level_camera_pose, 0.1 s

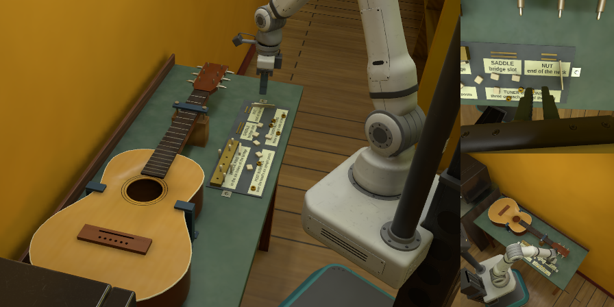R 141 838 1413, 0 100 0, 12 0 99, 14. Base. Camera 940, 3 61 79, 100 -5 0
R535709603500600500512500599014 B500500500

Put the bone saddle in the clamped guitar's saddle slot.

R538715613500600500505500600014
